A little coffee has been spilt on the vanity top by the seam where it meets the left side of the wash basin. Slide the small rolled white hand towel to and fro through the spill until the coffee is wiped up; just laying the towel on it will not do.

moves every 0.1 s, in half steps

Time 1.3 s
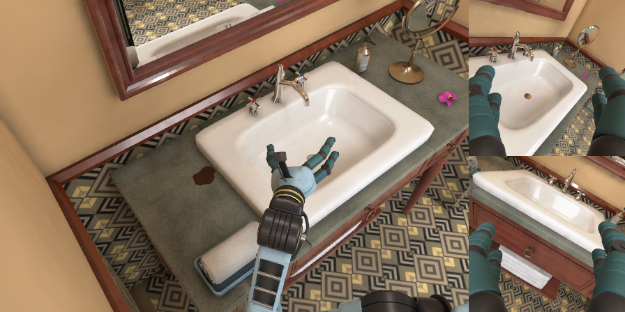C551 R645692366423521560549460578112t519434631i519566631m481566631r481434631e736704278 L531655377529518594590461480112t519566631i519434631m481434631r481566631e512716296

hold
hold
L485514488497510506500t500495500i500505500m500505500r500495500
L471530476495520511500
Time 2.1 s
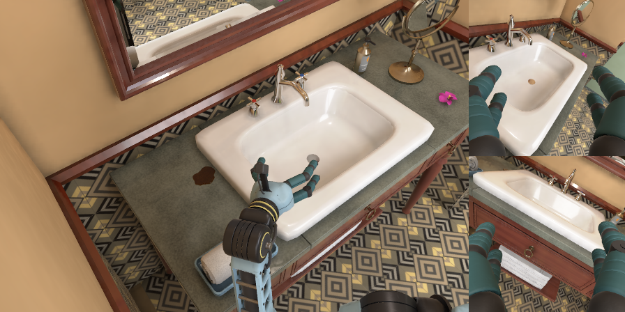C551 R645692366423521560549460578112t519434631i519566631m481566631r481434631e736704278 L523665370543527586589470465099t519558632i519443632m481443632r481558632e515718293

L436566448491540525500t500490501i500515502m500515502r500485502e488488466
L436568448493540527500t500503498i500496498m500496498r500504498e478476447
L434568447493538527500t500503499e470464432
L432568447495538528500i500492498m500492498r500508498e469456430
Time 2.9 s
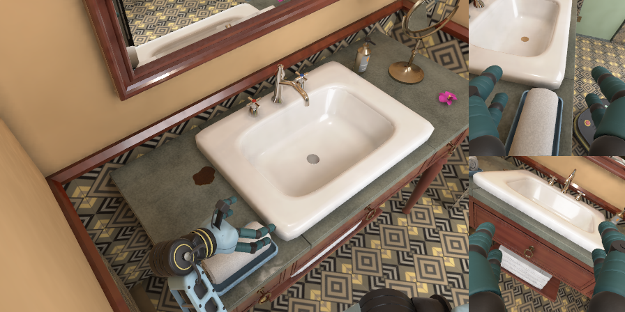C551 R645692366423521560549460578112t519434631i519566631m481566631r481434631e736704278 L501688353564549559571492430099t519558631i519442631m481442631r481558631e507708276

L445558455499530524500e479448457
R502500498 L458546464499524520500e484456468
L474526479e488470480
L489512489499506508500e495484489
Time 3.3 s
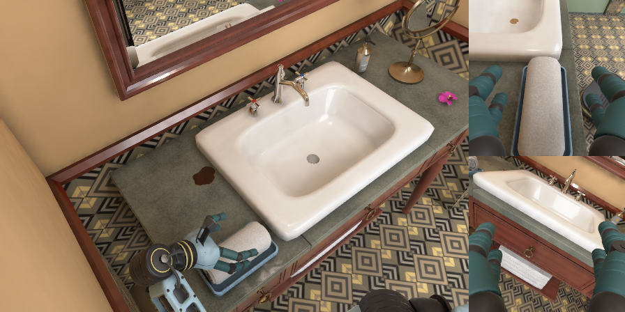C551 R645692366423521560549460578112t519434631i519566631m481566631r481434631e736704278 L493697346566556549560499420099t519558631i519442631m481442631r481558631e504700270

Le499494494
hold
hold
hold
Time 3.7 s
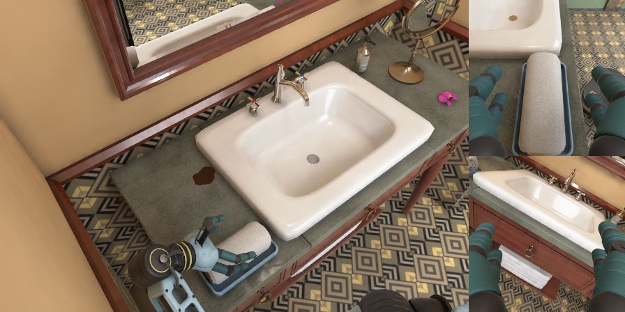C551 R645692366423521560549460578112t519434631i519566631m481566631r481434631e736704278 L493697346566557549560500420099t519558631i519442631m481442631r481558631e504700269

hold
hold
L502498498
hold
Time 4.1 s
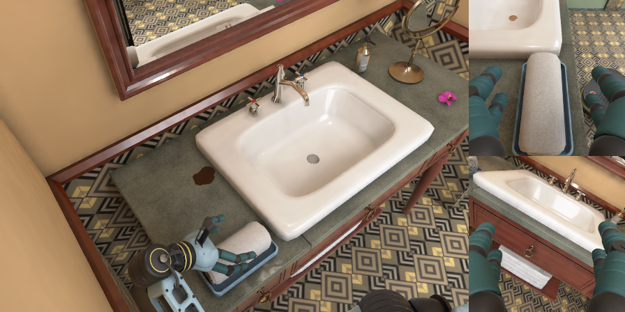C551 R645692366423521560549460578112t519434631i519566631m481566631r481434631e736704278 L493697346566557549560500420099t519558631i519442631m481442631r481558631e504700269

hold
L496524498t500495500i500505500m500505500r500495500
L488550497
L484574498t500495500i500505500m500505500r500495500
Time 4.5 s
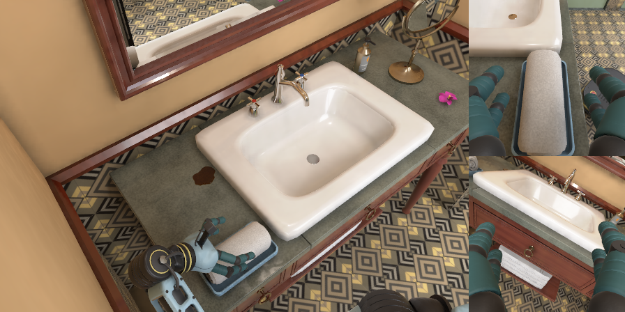C551 R645692366423521560549460578112t519434631i519566631m481566631r481434631e736704278 L492700345566557549560500420093t519554631i519445631m481445631r481555631e505700269

L486582498t500495500i500505500m500505500r500495500
L490574499t500495500i500505500m500505500r500495500
L496562498t500495500i500505500m500505500r500495500
L498542498t500495500i500505500m500505500r500495500
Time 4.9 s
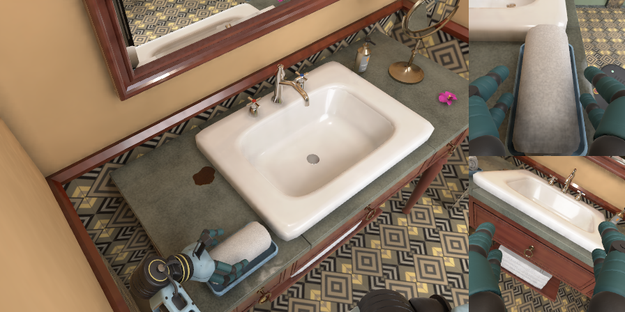C551 R645692366423521560549460578112t519434631i519566631m481566631r481434631e736704278 L490713345566557549559500420082t519549631i519450631m481451631r481550631e507704268

L500526498t500495500i500505500m500505500r500495500
L500514498t500495500i500505500m500505500r500495500
Lt500495500i500505500m500505500r500495500
Lt500495500i500505500m500505500r500495500
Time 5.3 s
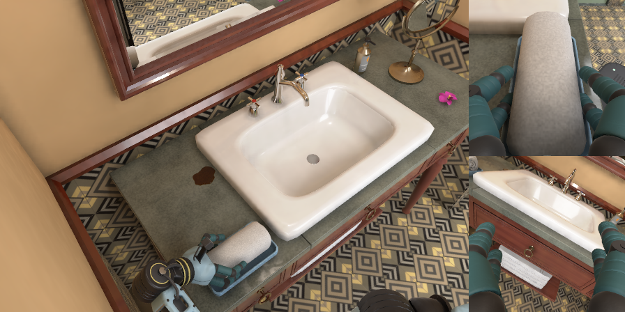C551 R645692366423521560549460578112t519434631i519566631m481566631r481434631e736704278 L490717345566557549560500420071t519543631i519456631m481455631r481544631e508704268

Lt500495500i500505500m500501500r500495500
Lt500499500i500505500r500500501
Li500501500m500501500r500499500
Lt500487499i500521498m500522498r500479498
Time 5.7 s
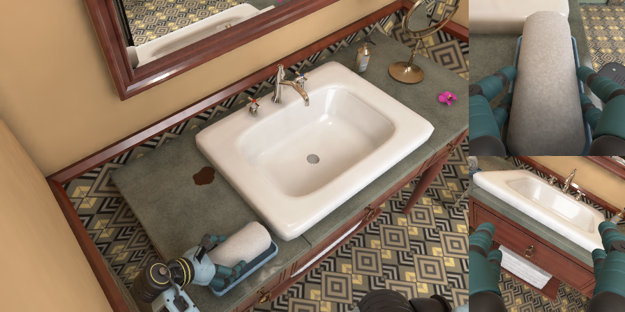C551 R645692366423521560549460578112t519434631i519566631m481566631r481434631e736704278 L490717345566557549560500420066t519541631i519459631m481456631r481544631e508704268

Lt500472494i500540489m500542490r500458489
Lt500463489i500552479m500554480r500446479
Lt500466489
hold
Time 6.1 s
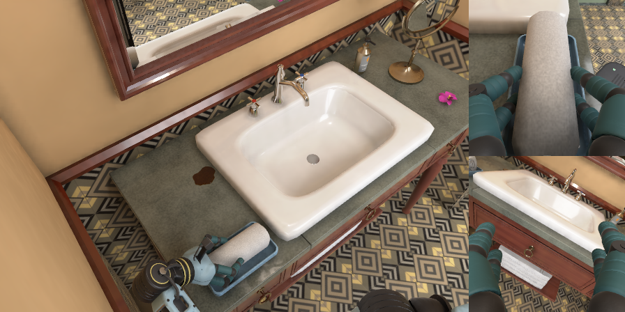C551 R645692366423521560549460578112t519434631i519566631m481566631r481434631e736704278 L490717345566557549560500420047t519531630i519468631m481465631r481534631e508704268

Lt500473491i500544480r500455480
L502480500i500541481m500542482r500459482
L500450502i500538482m500538483
L492430519500492500500
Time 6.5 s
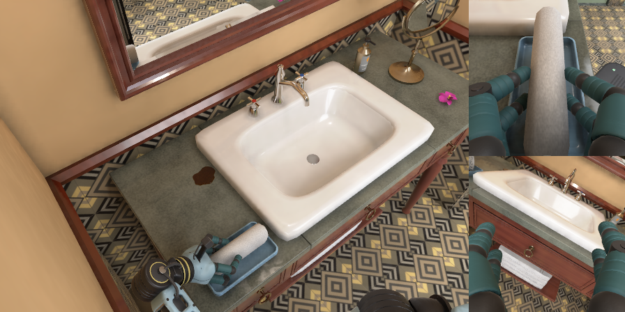C551 R645692366423521560549460578112t519434631i519566631m481566631r481434631e736704278 L490714346566557549560500420033t518525629i519476630m481475630r481526630e507704268

L476428549500482500500i500534483m500534484r500464483
L459446582500472502500
L447470604500466502500
L441488618500460502500
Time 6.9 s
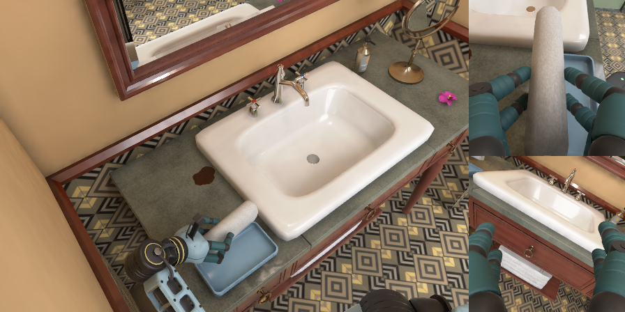C551 R645692366423521560549460577112t519434631i519566631m481566631r481434631e736704278 L484705357559558556569500428033t518525629i519476630m481475630r481525630e502699275

L438496621500458502500e471464553
L438502621499456504500t500480493
L439506617499458504500
L442514612499458504500
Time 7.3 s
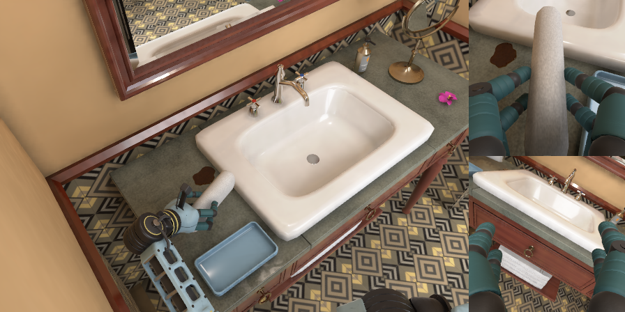C551 R645692366423521560549460577112t519434631i519566631m481566631r481434631e736704278 L473705377545559567584499445033t518525629i519476630m481475630r481525630e497693285

L445524604499462504500
L452528593500466502500
L460526576500472502500
L471518553500478502500
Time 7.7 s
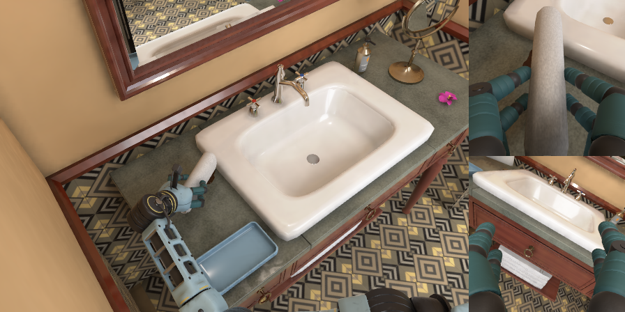C551 R645692366423521560549460577112t519434631i519566631m481566631r481434631e736703278 L465709394531560573592499462033t518525629i519476630m481475630r481525630e495687294

hold
L493504509
hold
hold
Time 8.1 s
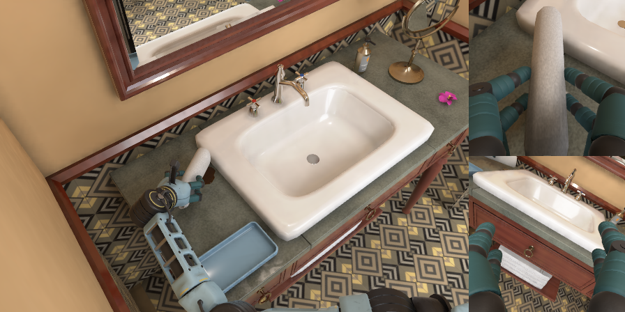C551 R645692366423521560549460578112t519434631i519566631m481566631r481434631e736703278 L462711397527561575594500467033t518525629i519476630m481475630r481525630e495686296

L502498498
L502500498
L506516501
L508532501
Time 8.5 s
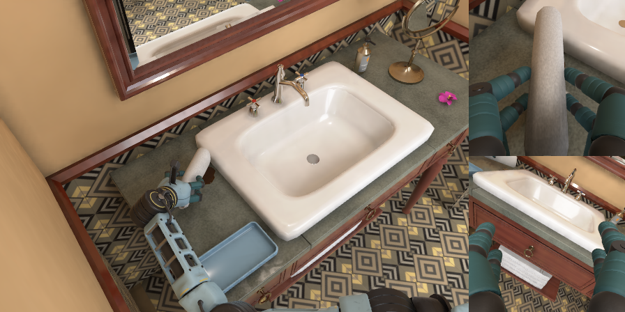C551 R645692366423521560549460578112t519434631i519566631m481566631r481434631e736703278 L463712398526561575594500467033t518525629i519476630m481475630r481525630e495686296

L510544503
L510542501
L513530496
L518514488
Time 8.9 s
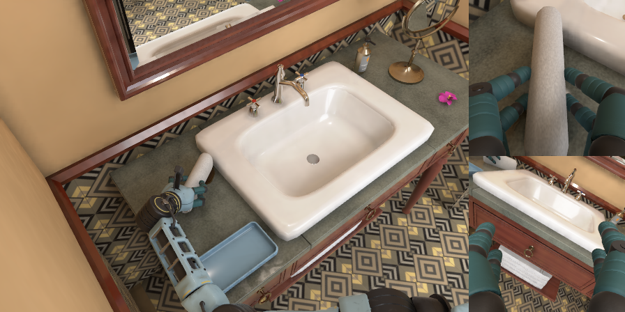C551 R645692366423521560549460578112t519434631i519566631m481566631r481434631e736703278 L464719398526561575594500467033t518525629i519476630m481475630r481525630e495688296

L523504479500502500500
L526504473
L526504471500504500500
L524504469m499534484
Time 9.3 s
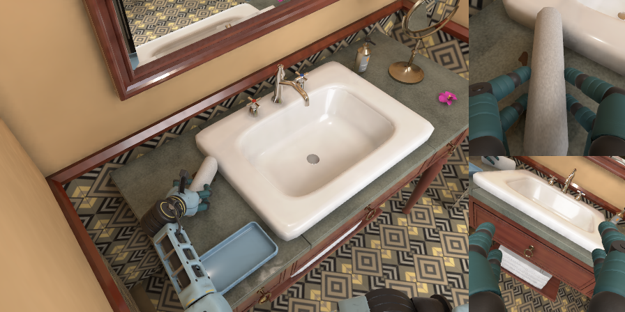C551 R645692366423521560549460578112t519434631i519566631m481566631r481434631e736704278 L468719395527561575594500466033t518525629i519476630m481475630r481525629e496691291

L522504469
L517504474
L505504491
L490504513
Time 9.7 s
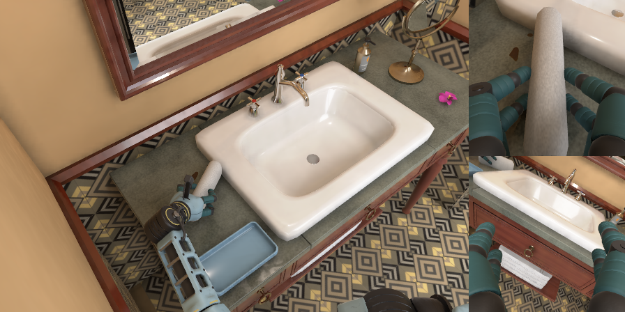C551 R645692366423521560549460578112t519434631i519566631m481566631r481434631e736704278 L470719392527560575594501466033t518525629i519476630m481475630r481525629e497694287

L478504531500498500500
L468504546500496500500
L463504554500494500500
L461504554500494500500
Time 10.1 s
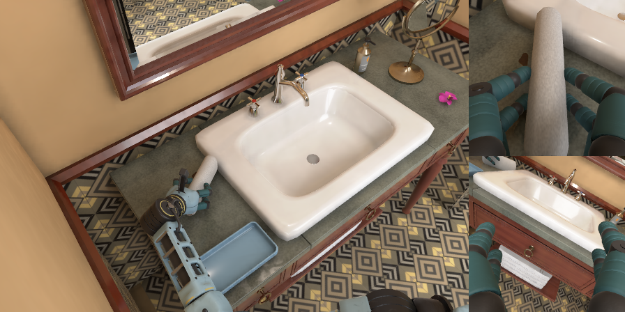C551 R645692365423521560549460577112t519434631i519566631m481566631r481434631e736704278 L466719398527560575594500467033t518525629i519476630m481475630r481525629e496690294

L463504550
L465504540500494502500
L460504517
L460504495
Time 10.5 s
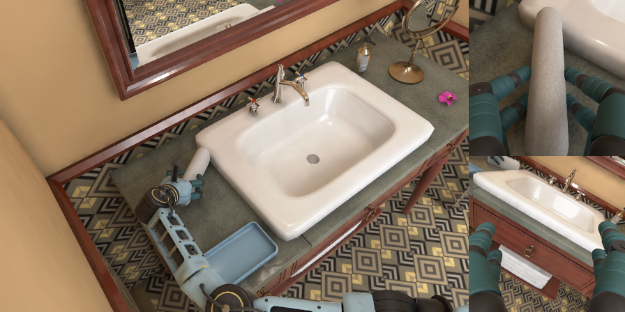C551 R645692366423521560549460577112t519434631i519566631m481566631r481434631e736704278 L461719405525561575595500469032t518525629i519476630m481475630r481525629e495683304

L487504478500500500500e498498486
L522506472500502500500e497516457
L551504462500504500500t501481494i499534483m499534484r499465483
L563504451500506500500
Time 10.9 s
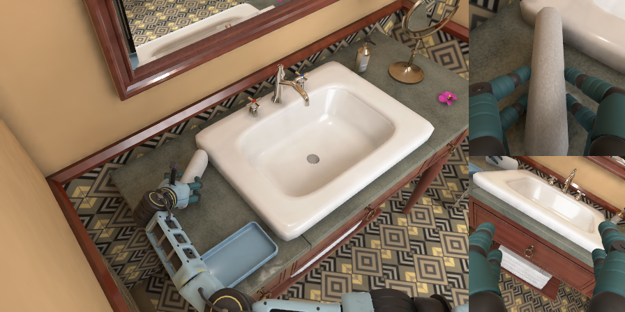C551 R645692366423521560549460578112t519434631i519566631m481566631r481434631e736704278 L461719401525561576595500468032t518525629i519476630m481475630r481525629e495685299

L562504439500506500500
L555504432500508500500
L547504433i499534483m499534484r499465483
L537504446500506500500i499534483m499534484r499465483
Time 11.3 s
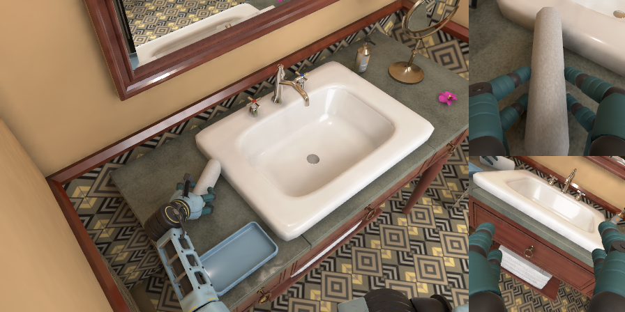C551 R645692366423521560549460578112t519434631i519566631m481566631r481434631e736704278 L471719392527560575594501466032t519525629i519476630m481475630r481525629e497692286

L515504480i499534483m499534484r499465483
L490504517498500498500i499534483m499534484r499465483
L466504548498498498500i499534483m499534484r499465483
L453504571500494498500i499534483m499534484r499465483
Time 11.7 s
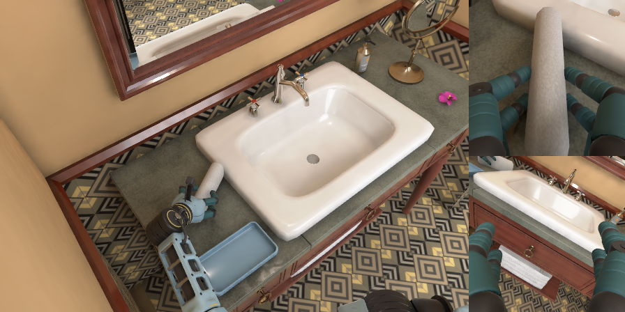C551 R645692365423521560549460577112t519434631i519566631m481566631r481434631e736703278 L471719391528561574594500465032t519525629i519476630m481475630r481525629e497692287

L445506582500492500500i499534483m499534484r499465483
L445506582500492500500i499534483m499534484r499465483
L451506570500492502500t500479493
L455504553500492502500r500464483
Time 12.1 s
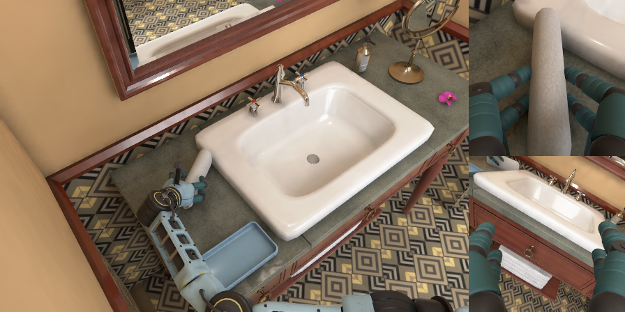C551 R645692365423521560549460577112t519434631i519566631m481566631r481434631e736703278 L463719404526560575595499468032t519525629i519477629m481476629r481526629e494683302

L459504541499492504500
L452502516
R498500502 L445504491t500479492
L465504475
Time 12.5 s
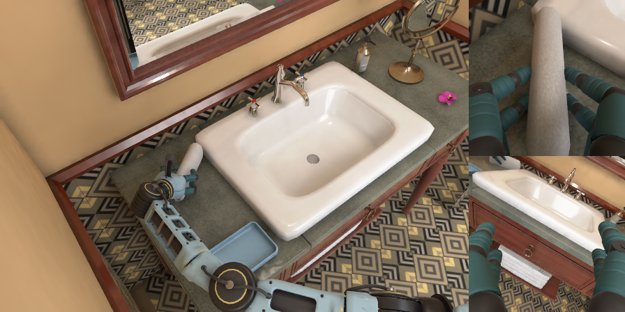C551 R646693366423521560549460577112t519434631i519566631m481566631r481434631e736704278 L455719408523561576596500471032t518525629i519477629m481476629r481526630e496680312

L497504473500502502500e492496469
R501498496 L527504477e483496443
L545506481500504500500
L560506471500506498500
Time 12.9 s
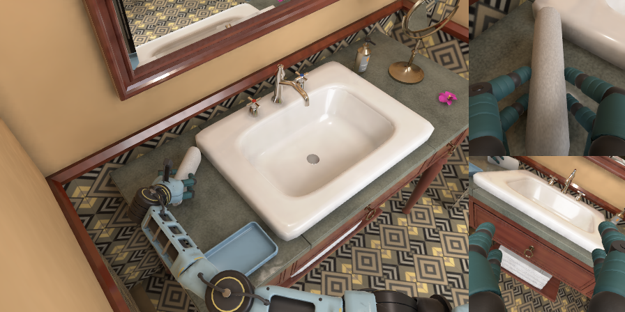C551 R645692366423521560549460578112t519434631i519566631m481566631r481434631e736703278 L457719405523561576595500470032t518525629i519477629m481476629r481525629e495680306

R500500500 L573506453500508500500
R500500500 L574504429498508500500
L570504412498508500500
L560504411498508500500
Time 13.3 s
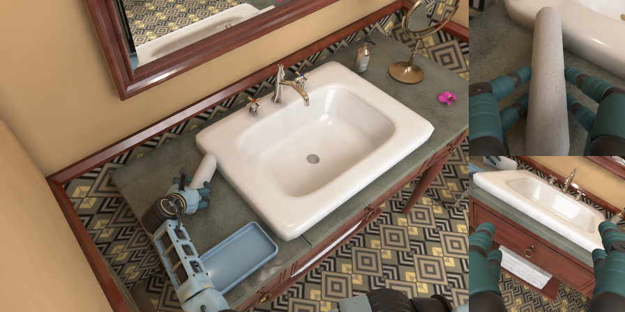C551 R645692366423521560549460578112t519434631i519566631m481566631r481434631e736704278 L468719396526561575594500467032t518525629i519477629m481476629r481525629e495688290

L553502418500510500500
L536482438
L515452458
L507426459500510498500
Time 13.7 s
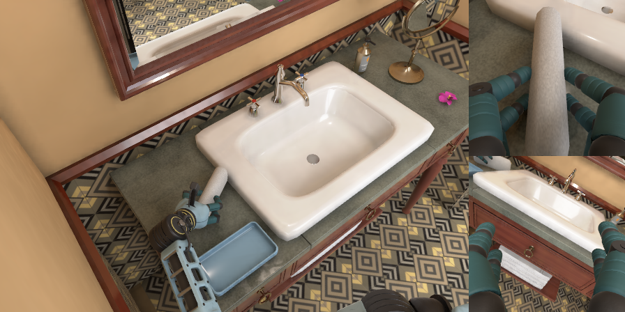C551 R645692366423521560549460578112t519434631i519566631m481566631r481434631e736704278 L475717385529561574593501464032t518525629i519477629m481476629r481525630e498693279

L511416443502520498500
L524426420504532497500
L532444405504538497500
L534462410504538497500
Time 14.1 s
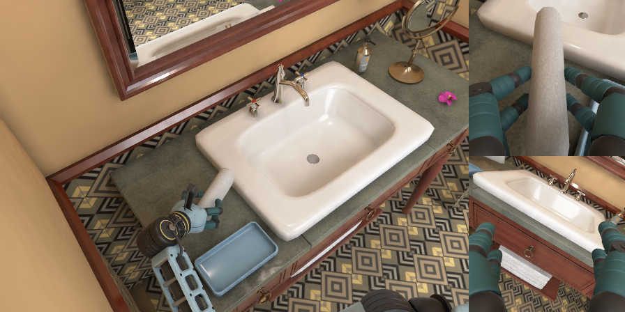C551 R645692366423521560549460578112t519434631i519566631m481566631r481434631e735704278 L477705374539559571587500451032t518525629i519477629m481476629r481525630e499693275

L529476427504532497500
L520484452502522498500
hold
L505494489
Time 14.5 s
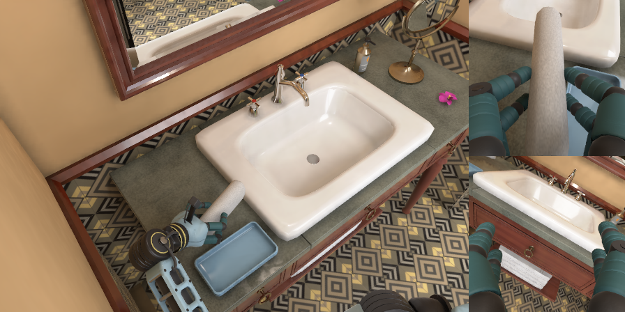C551 R645692366423521560549460578112t519434631i519566631m481566631r481434631e736704278 L481702364549557566580501440032t518525629i519477629m481476629r481525630e501694273

hold
hold
hold
L513502473500512498500
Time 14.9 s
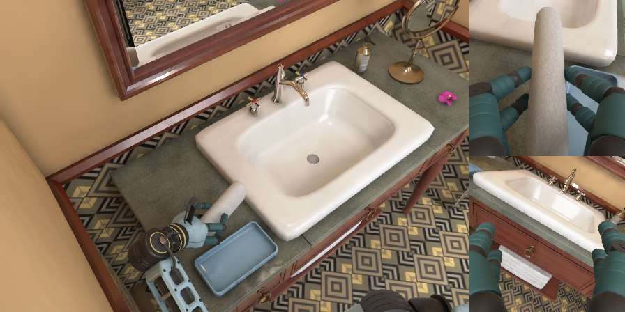C551 R645692366423521560549460578112t519434631i519566631m481566631r481434631e736704278 L481702364550558565579500439032t518525629i519477629m481476629r481525630e500694273

L527506447500522498500
L541512418500534500500t501480493m499535483
L546520405500540500500
L541540416500536500500
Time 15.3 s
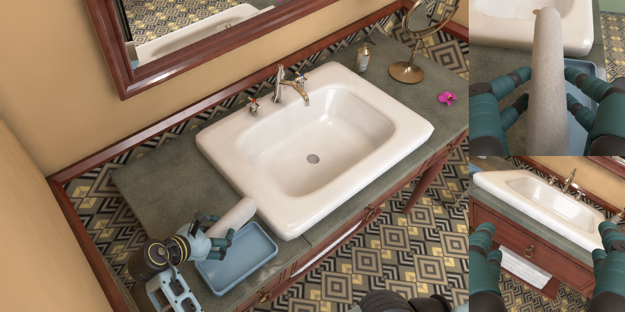C551 R645692366423521560549460578112t519434631i519566631m481566631r481434631e736704278 L486703356557557558571500430032t518525629i519477629m481476629r481525630e503697269

L530558439500528500500
L516570466
L508566483
L503546492
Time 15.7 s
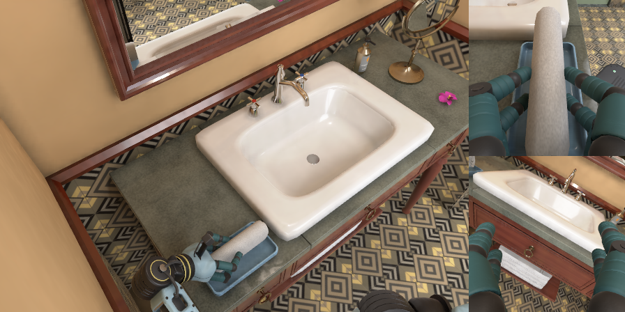C551 R645692366423521560549460578112t519434631i519566631m481566631r481434631e736704278 L490714346565557550560500420032t519525629i519477629m481476629r481525630e506700265

hold
L502506498
hold
hold
